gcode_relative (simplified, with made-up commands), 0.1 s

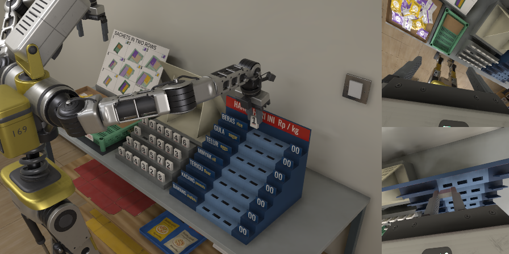R 606 -431 274, 25 1 -97, 1 -100 -1, 29. L 403 220 469, 0 0 -100, 30 -95 0, 110. Base. Camera -445 -1208 1043, 59 61 -53, 71 -70 -2

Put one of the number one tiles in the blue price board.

T1 G91 G1 X1.8 Y-0.7 Z-3.8 A0.0 B0.0 C0.0 S18.9
